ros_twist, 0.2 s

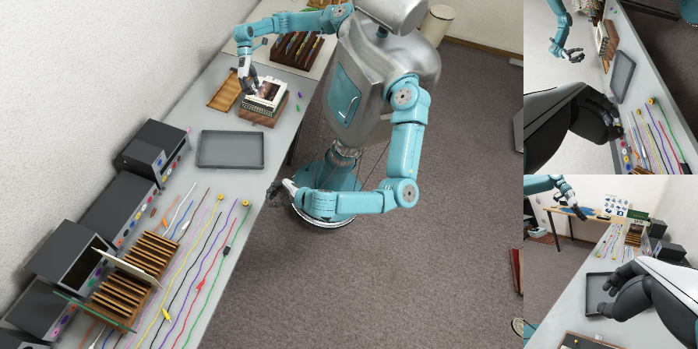R 454 -165 234, -39 35 -85, 73 68 -5, 22, tips 15 29 124, 24 65 125, 6 65 125. L 552 350 217, 65 -13 -75, 18 98 -1, 14, tips 15 -32 124, 24 -62 125, 6 -62 126. Base. Camera 779 797 1110, -21 -51 -83, -95 30 5

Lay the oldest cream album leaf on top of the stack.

right_twist: {linear: {x: 0.040, y: 0.045, z: 0.093}, angular: {x: 0.44, y: 0.52, z: -0.22}}
right_gripper: {position: 0.022}
right_thumb: {thumb_x: 0.000, thumb_y: 0.000, thumb_z: 0.000}
right_index: {index_x: 0.000, index_y: 0.000, index_z: 0.000}
right_middle: {middle_x: 0.000, middle_y: 0.000, middle_z: 0.000}
left_twist: {linear: {x: 0.001, y: -0.003, z: -0.001}, angular: {x: 0.00, y: 0.00, z: 0.00}}
left_gripper: {position: 0.014}
left_thumb: {thumb_x: 0.000, thumb_y: 0.000, thumb_z: 0.000}
left_index: {index_x: 0.000, index_y: 0.000, index_z: 0.000}
left_middle: {middle_x: 0.000, middle_y: 0.000, middle_z: 0.000}
cmd_vel: {linear: {x: 0.000, y: 0.000}, angular: {z: 0.00}}
